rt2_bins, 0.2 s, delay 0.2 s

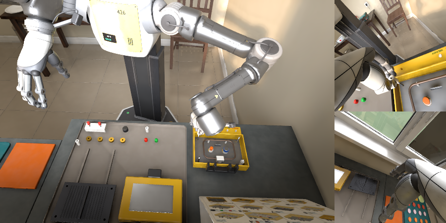R 561 37 442, 0 0 -100, 100 0 0, 104, tips 9 -10 133, 25 112 135, 7 113 135, -11 113 131. L 334 449 96, 0 1 -100, 88 48 1, 6, tips 16 -38 134, 26 -61 135, 7 -60 135, -11 -47 60. Base. Camera 856 467 836, -61 -20 -77, -30 95 0

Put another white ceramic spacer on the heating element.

0 128 128 128 128 128 128 0 128 128 128 128 128 128 128 128 128 128 128 128 128 128 127 128 128 128 255 128 128 128 128 128 128 128 128 128 128 128 128 128 128 128
